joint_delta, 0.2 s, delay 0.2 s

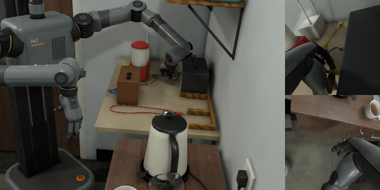R joints 72 63 -61 93 -97 97 -144, 503 -169 105, -55 -18 -82, 83 4 -56, 96, tips 17 -13 122, 29 106 124, 6 107 124, -18 107 121. L joints 70 94 -88 86 -95 103 -5, 414 535 37, 9 25 -96, 96 -27 2, 0, tips 15 -33 108, 25 -55 109, 6 -45 63, -14 -43 56. Torso joints 577. Base. Camera 1423 -713 798, -61 63 -48, 70 72 5

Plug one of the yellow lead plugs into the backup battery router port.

Rt500500500i500500500m500500500r500500500 L501483501462493500483500t503490496i499509494m500500500r500500500 B500500500
